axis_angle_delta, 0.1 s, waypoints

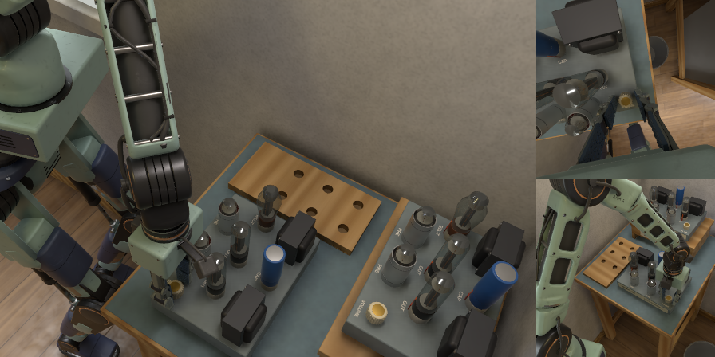R 379 -251 73, 1 0 -100, -28 -96 0, 40. Base. Camera 545 -605 833, -7 63 -78, 97 21 8

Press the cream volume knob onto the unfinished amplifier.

position: -0.5 0.7 6.0; rotation: 0.78 0.36 -0.52 0.5
base: 0.0 0.0 0.0
